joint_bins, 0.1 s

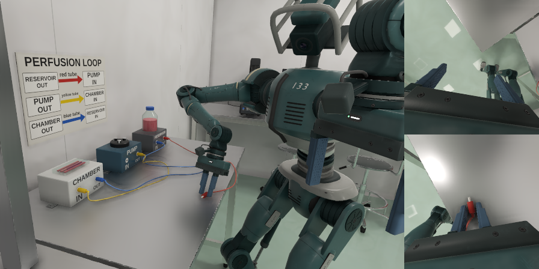R joints 80 39 -114 132 -139 66 -107, 336 -82 16, 31 21 -93, 56 -83 1, 22. L joints -7 116 13 100 116 -91 15, 380 447 294, 0 0 -100, 0 -100 0, 110. Torso joints 377. Base. Camera 684 646 454, -39 -88 -27, -92 39 5

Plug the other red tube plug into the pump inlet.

128 128 128 128 128 128 128 0 128 128 128 128 128 128 128 255 128 128 128 128
